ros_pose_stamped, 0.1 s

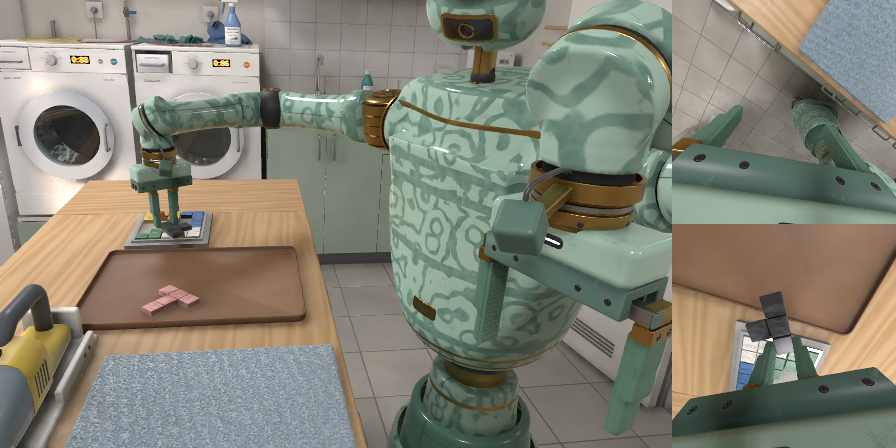R 480 -456 69, -1 0 -100, 99 12 -1, 25. L 400 406 233, 0 0 -100, 0 -100 0, 110. Base. Camera 715 606 469, -49 -80 -36, -86 51 3
right_pose: {position: {x: 0.4799, y: -0.4561, z: 0.0688}, orientation: {x: -0.662, y: -0.750, z: 0.001, w: 0.004}}
right_gripper: {position: 0.0246}
left_pose: {position: {x: 0.4004, y: 0.4055, z: 0.2327}, orientation: {x: 1.000, y: 0.000, z: 0.000, w: 0.000}}
left_gripper: {position: 0.1100}
base: {forward: 0.0000, left: 0.0000, turn_left: 0.000}

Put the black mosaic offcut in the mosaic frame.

right_pose: {position: {x: 0.4864, y: -0.5234, z: 0.0662}, orientation: {x: -0.753, y: -0.658, z: 0.001, w: 0.000}}
right_gripper: {position: 0.0000}
left_pose: {position: {x: 0.4003, y: 0.4057, z: 0.2327}, orientation: {x: 1.000, y: 0.000, z: 0.000, w: 0.000}}
